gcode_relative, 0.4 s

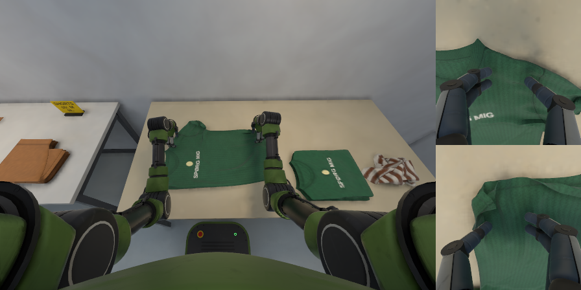R 652 -229 847, -1 0 -100, -98 -20 1, 55, tips 0 -37 145, 12 35 146, -12 36 146. L 620 259 846, -1 0 -100, 99 -15 -1, 55, tips 0 36 146, 12 -35 147, -12 -36 147. Base. Head 0 57. Camera 104 0 1606, 54 0 -84, 0 -100 0

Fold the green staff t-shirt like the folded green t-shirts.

T1 G91 G1 X0.1 Y1.7 Z-18.1 A0.0 B0.0 C0.0 S55.4
T2 G91 G1 X-0.2 Y0.3 Z-18.0 A0.0 B0.0 C0.0 S54.9
